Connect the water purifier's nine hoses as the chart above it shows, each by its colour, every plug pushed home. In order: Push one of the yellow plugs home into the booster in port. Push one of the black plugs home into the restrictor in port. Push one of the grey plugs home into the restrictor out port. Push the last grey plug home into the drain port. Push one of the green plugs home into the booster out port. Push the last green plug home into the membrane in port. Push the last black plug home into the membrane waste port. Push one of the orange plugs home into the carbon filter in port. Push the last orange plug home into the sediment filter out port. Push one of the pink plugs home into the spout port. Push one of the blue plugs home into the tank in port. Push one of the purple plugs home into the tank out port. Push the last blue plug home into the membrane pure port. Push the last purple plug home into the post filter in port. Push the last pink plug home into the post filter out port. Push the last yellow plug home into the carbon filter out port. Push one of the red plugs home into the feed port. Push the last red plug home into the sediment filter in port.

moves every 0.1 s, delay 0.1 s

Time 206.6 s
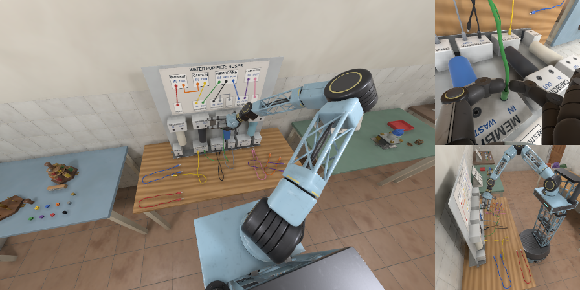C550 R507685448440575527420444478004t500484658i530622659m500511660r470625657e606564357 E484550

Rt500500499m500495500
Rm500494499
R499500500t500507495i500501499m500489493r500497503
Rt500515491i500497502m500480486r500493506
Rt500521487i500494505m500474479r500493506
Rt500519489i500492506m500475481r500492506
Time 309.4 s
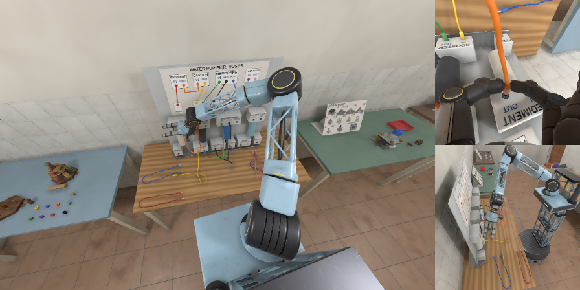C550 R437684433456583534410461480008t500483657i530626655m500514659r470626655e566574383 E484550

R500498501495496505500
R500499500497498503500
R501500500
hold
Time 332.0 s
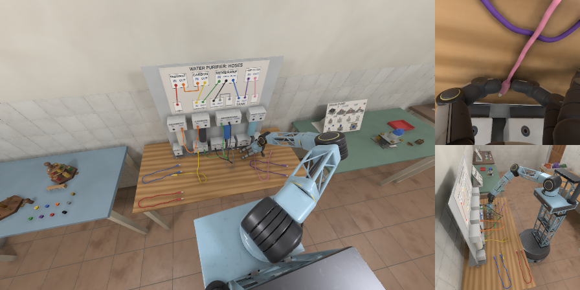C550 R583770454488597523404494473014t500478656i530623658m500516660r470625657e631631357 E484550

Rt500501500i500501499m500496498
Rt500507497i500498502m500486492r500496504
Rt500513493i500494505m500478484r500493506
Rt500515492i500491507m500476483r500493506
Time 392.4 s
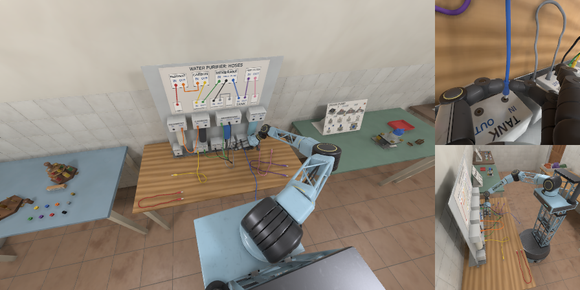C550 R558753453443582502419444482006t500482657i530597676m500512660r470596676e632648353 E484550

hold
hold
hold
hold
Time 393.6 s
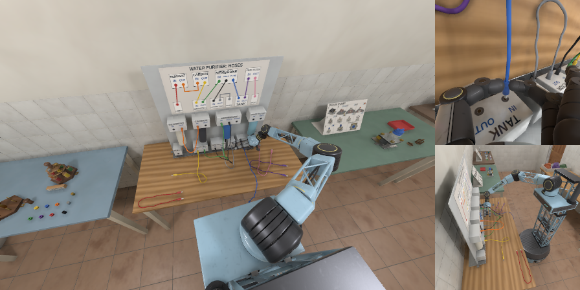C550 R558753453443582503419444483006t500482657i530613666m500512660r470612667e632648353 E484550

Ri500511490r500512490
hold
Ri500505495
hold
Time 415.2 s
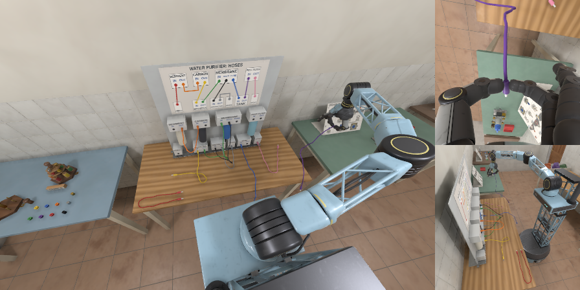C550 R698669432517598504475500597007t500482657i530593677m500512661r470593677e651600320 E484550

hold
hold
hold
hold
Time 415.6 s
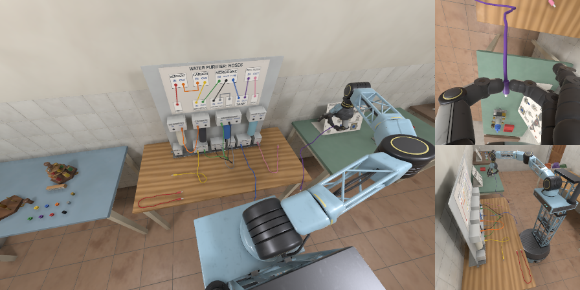C550 R698669432517598504475500597007t500482657i530593677m500512661r470593677e651600320 E484550

hold
hold
hold
hold
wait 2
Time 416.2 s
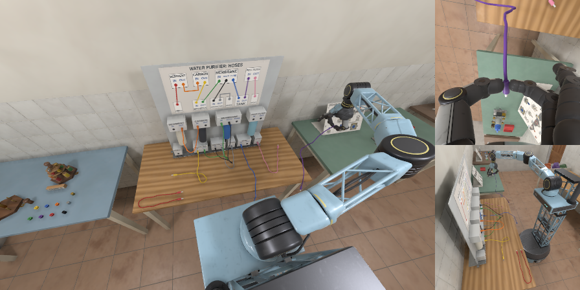C550 R698669432517598504475500597007t500482657i530593677m500512661r470593677e651600320 E484550

hold
hold
hold
hold
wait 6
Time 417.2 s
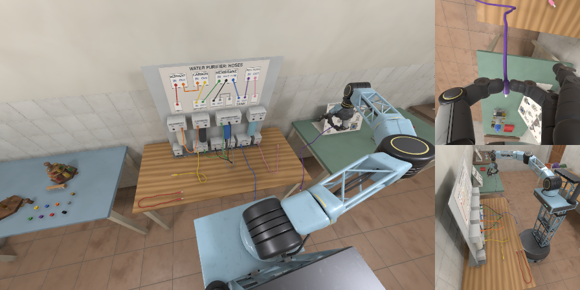C550 R698669432517598504475500597007t500482657i530593677m500512661r470593677e651600320 E484550

hold
hold
hold
hold
hold
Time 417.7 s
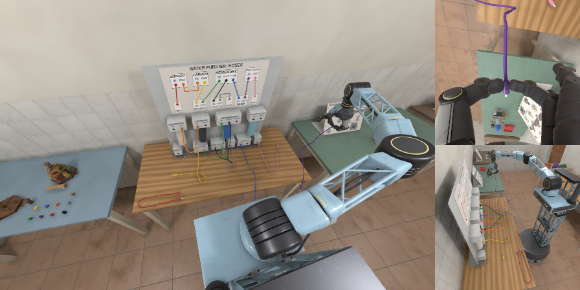C550 R698669432517598504475500597007t500482657i530593677m500512661r470593677e651600320 E484550

hold
hold
hold
hold
hold
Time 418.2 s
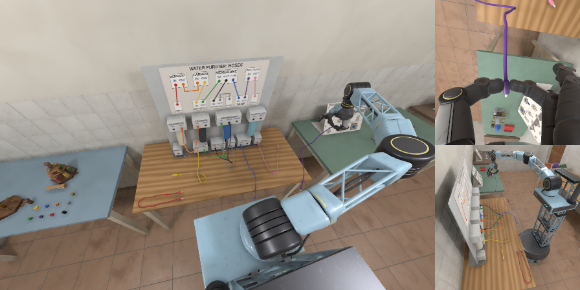C550 R698669432517598504475500597007t500482657i530593677m500512661r470593677e651600320 E484550

hold
hold
hold
hold
hold
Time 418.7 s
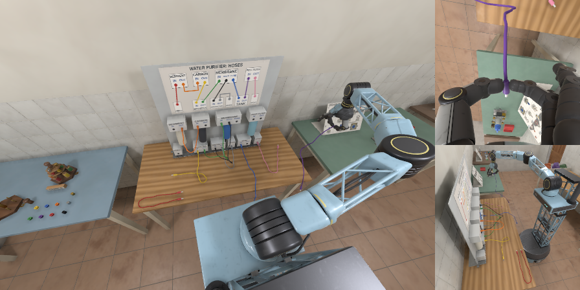C550 R698669432517598504475500597007t500482657i530593677m500512661r470593677e651600320 E484550

hold
hold
hold
hold
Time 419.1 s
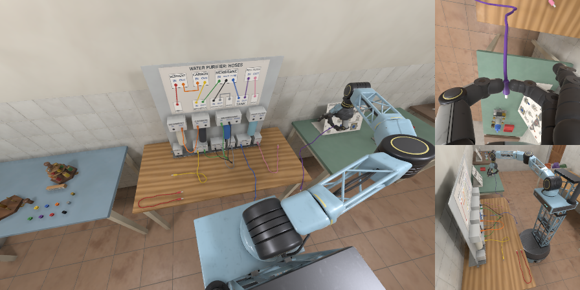C550 R698669432517598504475500597007t500482657i530593677m500512661r470593677e651600320 E484550

hold
hold
hold
hold
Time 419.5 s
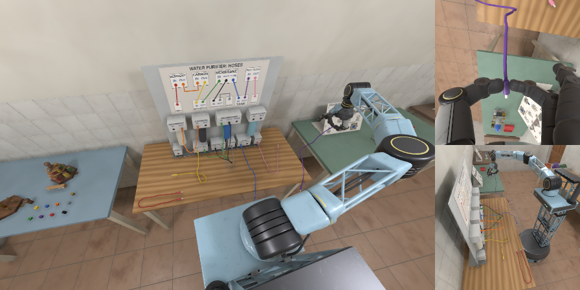C550 R698669432517598504475500597007t500482657i530593677m500512661r470593677e651600320 E484550

hold
R489501505500495501500
R479502510500491501500
R473503513500490500500t500509496i500501499m500484490r500501499
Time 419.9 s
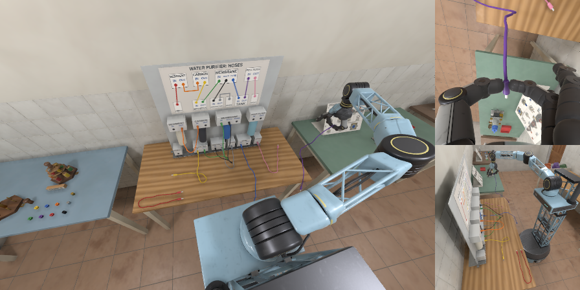C550 R695669434516599505470500595007t500482657i530593677m500512661r470593677e651600320 E484550

R471503514500489500500t500511495m500481488e499502504
R470504515500487500500t500508496m500485491e499504505
R468505516500487500500t500509495m500484490e498503506
R465504517500486501500t500511494m500481488e497502508
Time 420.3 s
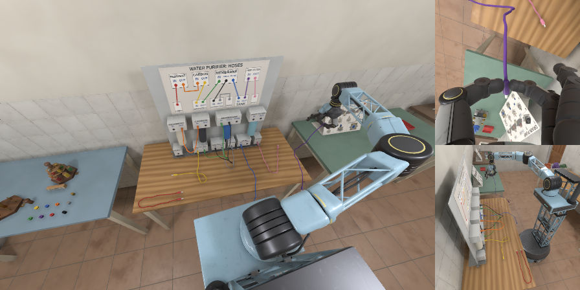C550 R685671439516598507456500590006t500482657i530594676m500512661r470594676e650600321 E484550

R463504518500485501500t500512493m500478486e496502509
R461508517500484500500t500514492m500476484e497505508
R459513514500484500500t500516491m500474481e498506507
R457519508500484501500t500517490m500471479e500508503
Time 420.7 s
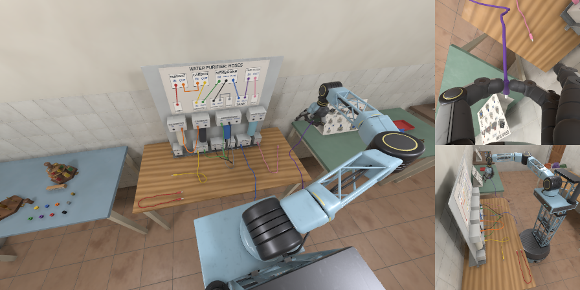C550 R666675448514598511434501575006t500482657i530594676m500512661r470594676e649602325 E484550

R456525502500484501500t500517489e503512498
R457532497500484501500e505515495
R457536494501484501500m500471478e505514496
R456539491500484501500e505517495
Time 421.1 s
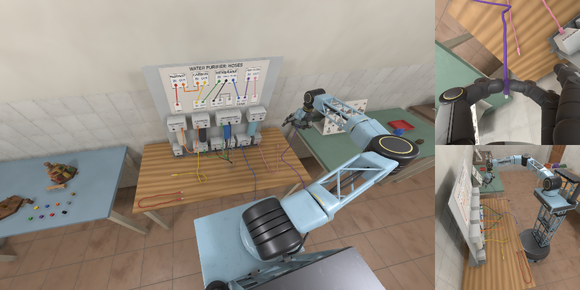C550 R648687449510599514418501557006t500482658i530594676m500512661r470594676e649606326 E484550

R454541490500484501500e504520498
R454541491500484501500e503520499
R453540490500483501500e502522501
R451535490500485502500e500520504
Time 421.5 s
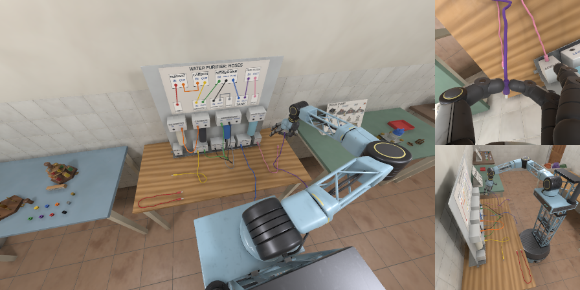C550 R628705445507599516406501535006t500482657i530594676m500512661r470594676e651614325 E484550

R448530490501487504500e500520503
R447528490500488508500e500526503
R448531491499488513500e500535502
R452537497499487517500e498546502
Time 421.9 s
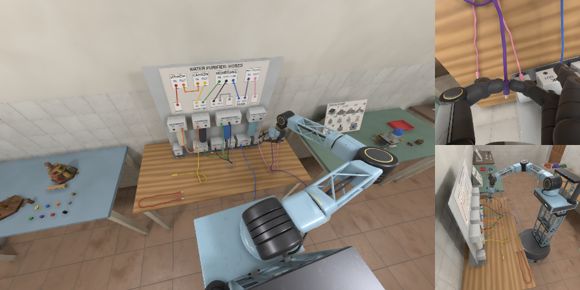C550 R605720442495599516402493516006t500482657i530594676m500512661r470594676e651625326 E484550

R456543504498486519500e493558506
R460543510497487521500e486560513
R462546512496488522500e479563518
R465544517496490521500e472559523
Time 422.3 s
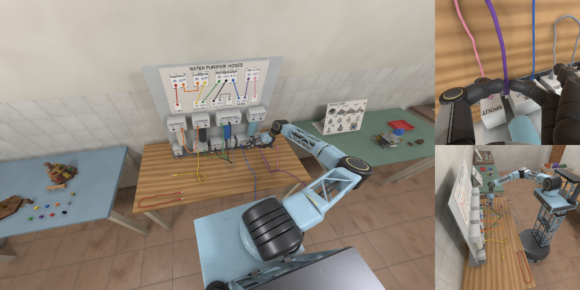C550 R585737444465593509406465497006t500482657i530594676m500512661r470594676e648645330 E484550

R469541521496492518500e466552528
R478530524498495511500e469534528
R488517524499498505500e475517525
R496505516
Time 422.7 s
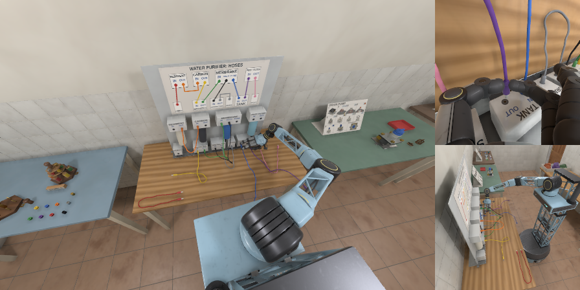C550 R573752453444583499418444489006t500482657i530594676m500512661r470594676e634667341 E484550

R499502506
R500500501501501499500t500516490m500473479r500500501
Rt500513493i500497501m500477484r500497502
Rt500509495i500495502m500482488r500494503
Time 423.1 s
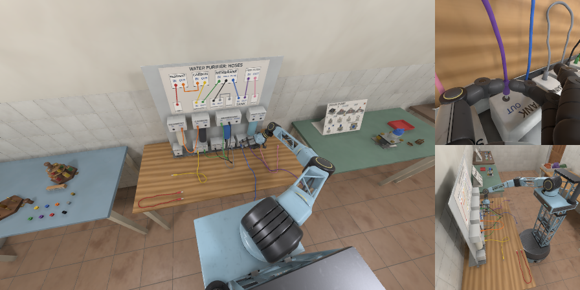C550 R573753456444583500418444489006t500482657i530594676m500512661r470595676e630668346 E484550

Rt500507496i500497502m500485490r500496501
Ri500500501r500500499
Ri500502499r500503499
hold
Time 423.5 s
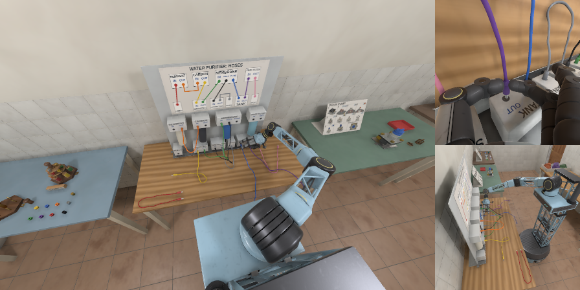C550 R573753456444583500418444489006t500482657i530592678m500512661r470591677e631668346 E484550

Rt500508496i500509496r500507497
Ri500517491r500517491
Ri500517491r500517491
Ri500516490r500516490
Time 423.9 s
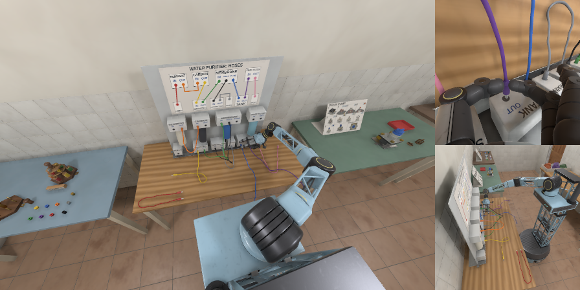C550 R573753456444583500418444489006t500482657i530603672m500512661r470603672e631668346 E484550

Ri500516489r500516489
Ri500514489r500515488
Ri500511491r500512490
Ri500507494
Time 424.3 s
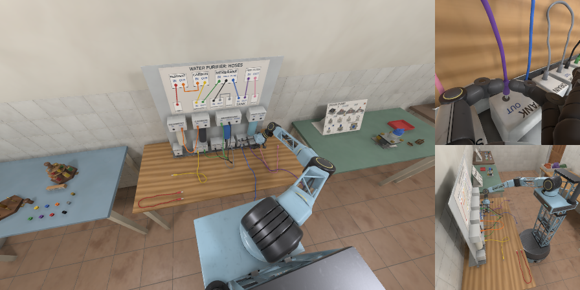C550 R573753456444583500418444489006t500482657i530621660m500512661r470622659e631668346 E484550

Rr500506495
hold
hold
R497503504499502500500e497495508
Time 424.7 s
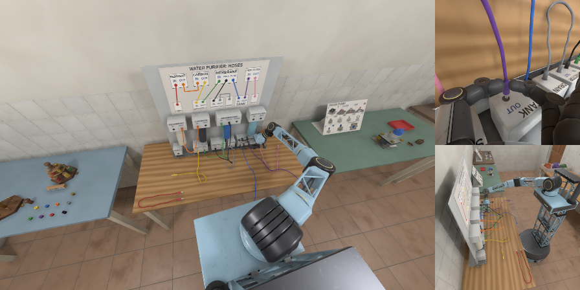C550 R573753456444583500418444489006t500482657i530627655m500512661r470626656e631668346 E484550

R495506508498503500500e494489513
R494506508e493492513
R496504506e494499509
R497503505
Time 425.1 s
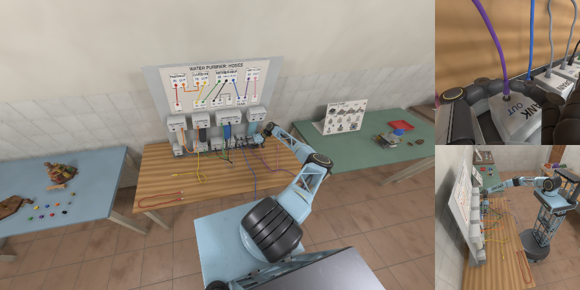C550 R571755459444583500417444493006t500482657i530627655m500512661r470627654e629665350 E484550

R497503505
R497501506
R498499508
R499499510
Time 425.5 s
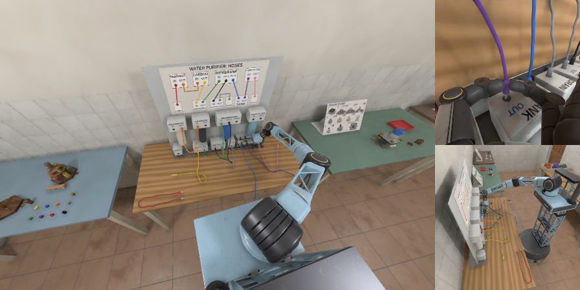C550 R570756461444583500417444493006t500482658i530627655m500512661r470627654e627666352 E484550

R499499511
hold
R500500506
hold
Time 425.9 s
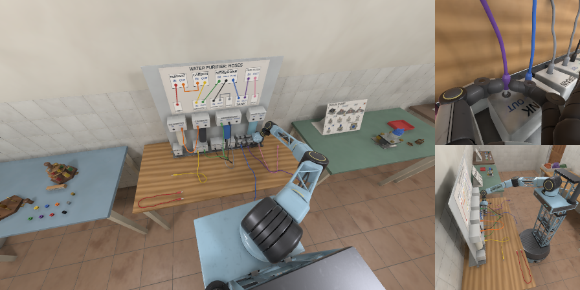C550 R570756463444583500418444492006t500482658i530627655m500511661r470627654e625666354 E484550

hold
hold
R500499503
hold
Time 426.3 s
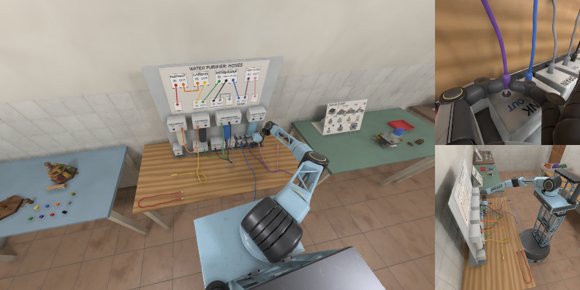C550 R570756463444583501418444492006t500482658i530627655m500511661r470627654e625666354 E484550

hold
R500499501499500499500
R500499499500501499500
R500499497501502499500
R499500497503502499500
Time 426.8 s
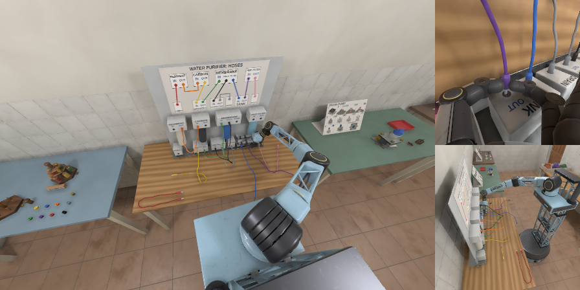C550 R570756463444583502417445493006t500482658i530627655m500511661r470627654e626665352 E484550

R499500498504502498500
R499500498504503498500
hold
hold
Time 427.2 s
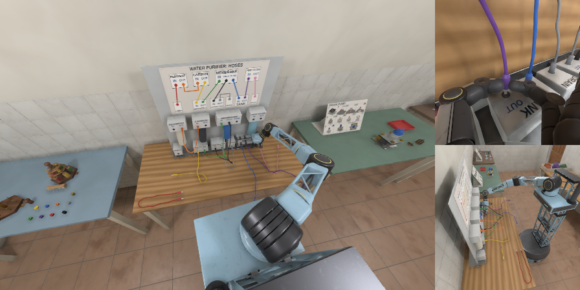C550 R569756462447584508415447493006t500482658i530627655m500511661r470627654e630665349 E484550

hold
hold
hold
hold
hold
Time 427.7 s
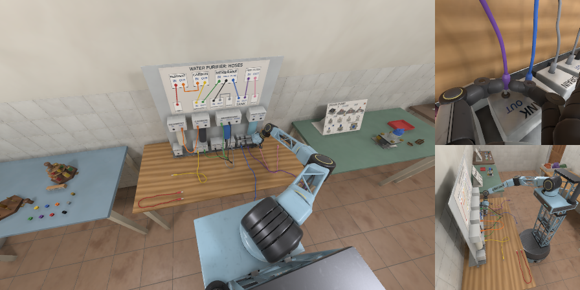C550 R569756462447584509415447493006t500482658i530627655m500511661r470627654e630665348 E484550

hold
R501499501499496499500
R501499502499493498500e491500511
R500500503499495499500
R499501502
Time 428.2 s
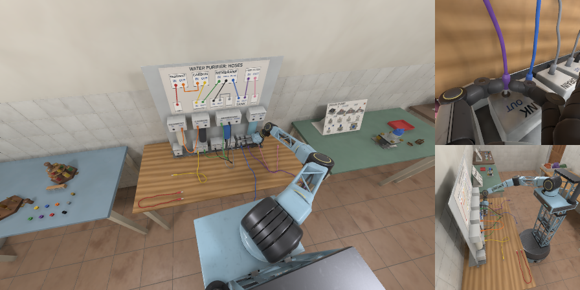C550 R570756462447585506415448489006t500482658i530627655m500511661r470627654e629664350 E484550

R500500503
R500499503500500499500
R500499503
R500499504
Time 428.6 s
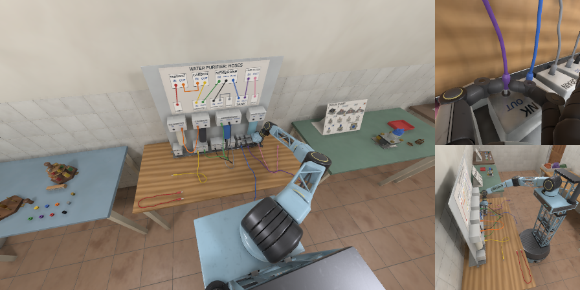C550 R570756464448585504415448488006t500482658i530627655m500511661r470627654e627664352 E484550

R500499505
R500499505
R500499505
R500499506
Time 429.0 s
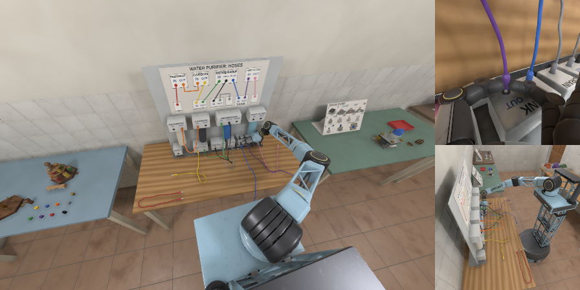C550 R570756465448585504415449488006t500482658i530627655m500511661r470627654e627664353 E484550

hold
hold
hold
hold
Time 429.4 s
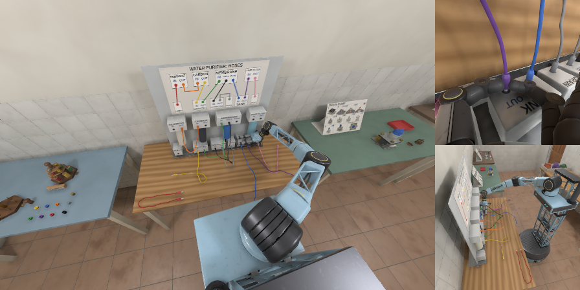C550 R569756465448585506415449487006t500482658i530627655m500511661r470627654e627665353 E484550

hold
R500498504498500500500
R500497504499501500500
R500497505500501500500
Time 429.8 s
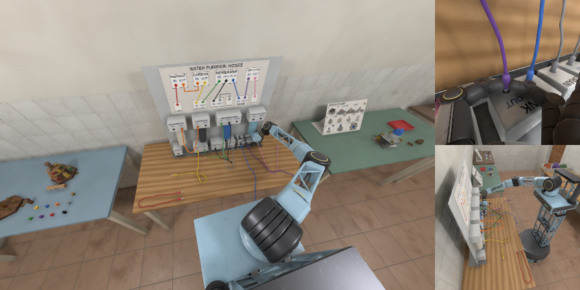C550 R569756465448585507415449488006t500482658i530627655m500511661r470627654e627665353 E484550

hold
R500498506
R500498507500501500500
hold
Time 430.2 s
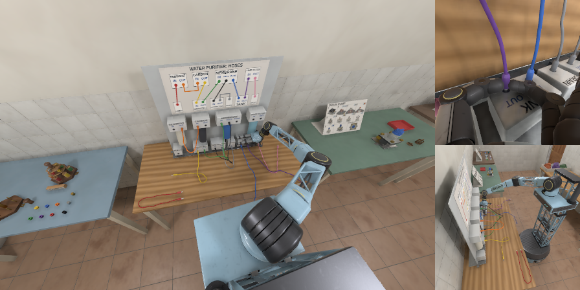C550 R569756466448585508415449488006t500482658i530627655m500511661r470627654e627665352 E484550

Rr500498502
R500498505r500497503
Rr500496503
Rt500506497m500489493r500499501
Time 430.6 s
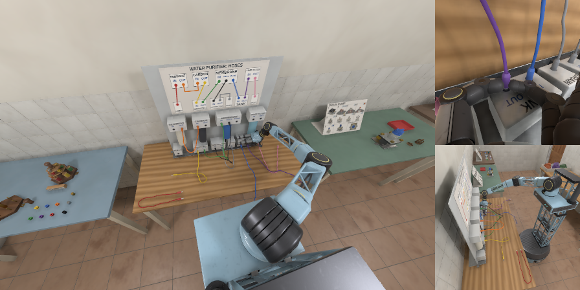C550 R569756466448585510415449488007t500482658i530627655m500512661r470626656e628665352 E484550

R500499503t500502499m500496498r500501499
R500500501t500499500m500501500
R500500500r500501499
R500500500t500498500m500501500r500501499
R500501496498498501500m500501500
R501502490498496501500t500496500m500503500
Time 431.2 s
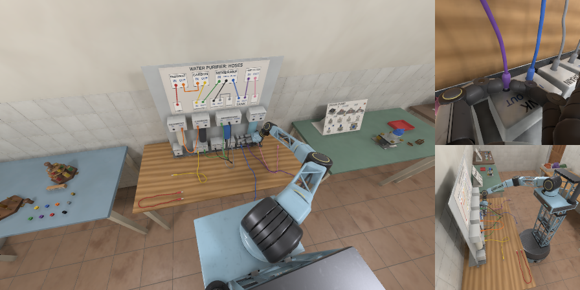C550 R569756466448585510415449488009t500481658i530627655m500513661r470626656e628664351 E484550

R501503486498496500500t500493501m500509500
R501503484499496500500t500493500i500499501m500509499r500499501e505504493
R501502485499496500500t500497500m500505500e505505492
R501502487499497500500t500501500i500498501m500501500
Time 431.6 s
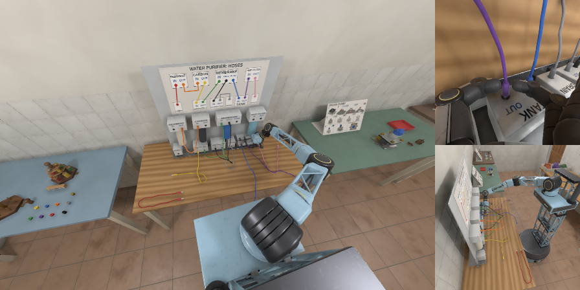C550 R570757461447585506416449484021t500475658i530627655m500520660r470626655e630665349 E484550

Rt500503500i500499501m500499500r500499501
R500500498t500503500
hold
R499500500
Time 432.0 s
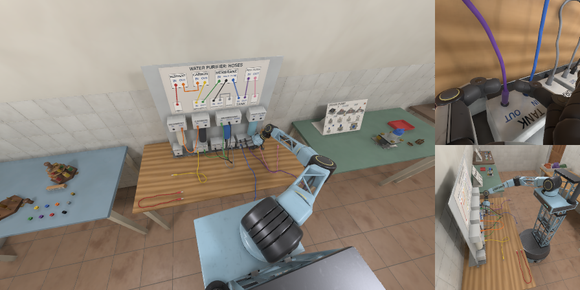C550 R570757457447585504416449482021t500476658i530625656m500521660r470625657e631666347 E484550

Rt500501500m500498500
Rt500504500m500495500
Rm500495500
Rt500504500m500495500
Rt500504500m500495500
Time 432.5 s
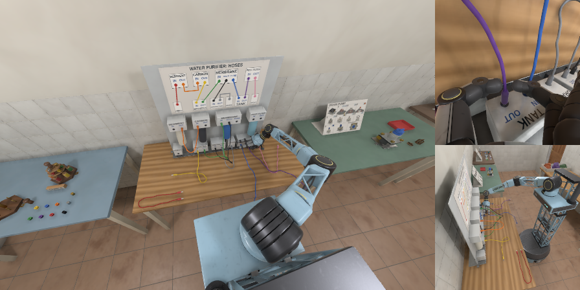C550 R570757457447585503416449482014t500480658i530625656m500517660r470625657e631666347 E484550

Rm500495500
Rt500504500m500495500
Rt500504500m500495500
Rt500505500m500495500
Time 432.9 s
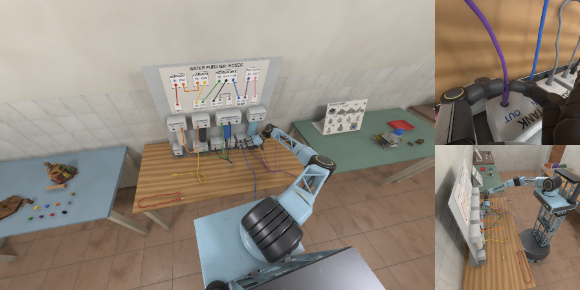C550 R570757457447585503416449482005t500483658i530625656m500512660r470625657e631666347 E484550

Rt500505499m500494499
Rt500501499m500494499
Rt500504497i500498501m500493496r500499501
Rt500511493i500495504m500483489r500495505
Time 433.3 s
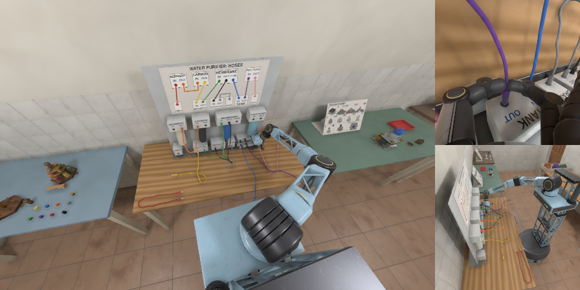C550 R570757457447585504416449482001t500485659i530625656m500509661r470625657e631666347 E484550

Rt500518488i500493506m500474480r500493506
Rt500519488i500492506m500473479r500492506
Ri500492506r500490507
Ri500492506m500475481r500494505
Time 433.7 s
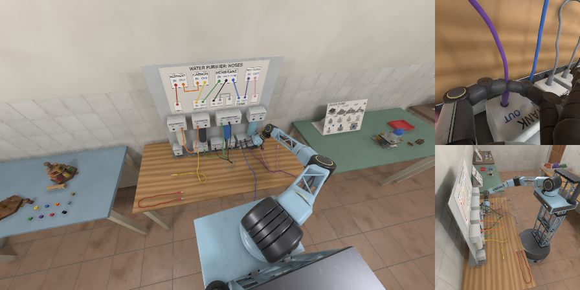C550 R570757457447585503416449482000t500487657i530619662m500506659r470616664e631666347 E484550

Ri500492505m500475482r500497502
Ri500492505
R499500504t500517489i500492505
R499500508i500492505r500497502
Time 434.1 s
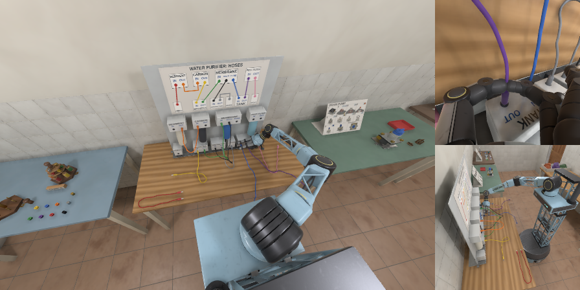C550 R570757457447585503416449482000t500488657i530608669m500506659r470608670e631666347 E484550

R498500511i500492505r500496502
R498499513i500491504
R497499515
R497500514i500495502r500496502
